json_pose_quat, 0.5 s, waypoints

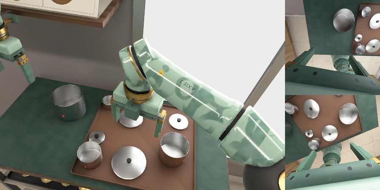R 472 -125 274, 0 0 -100, 0 -100 0, 110. L 466 279 307, 0 0 -100, 0 -100 0, 110. Base. Camera 182 -234 712, 66 23 -72, 38 -92 6
{"right": {"position": [0.472, -0.125, 0.274], "rotation": [0.002, -1.000, 0.000, 0.000], "gripper": 0.110}, "left": {"position": [0.466, 0.279, 0.307], "rotation": [0.002, -1.000, 0.000, 0.000], "gripper": 0.110}, "base": [0.000, 0.000, 0.000]}

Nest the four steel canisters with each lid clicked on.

{"right": {"position": [0.472, -0.121, 0.274], "rotation": [0.000, -1.000, 0.000, 0.001]}, "left": {"position": [0.466, 0.283, 0.306], "rotation": [0.000, -1.000, -0.001, 0.000]}, "base": [0.007, 0.046, 0.213]}
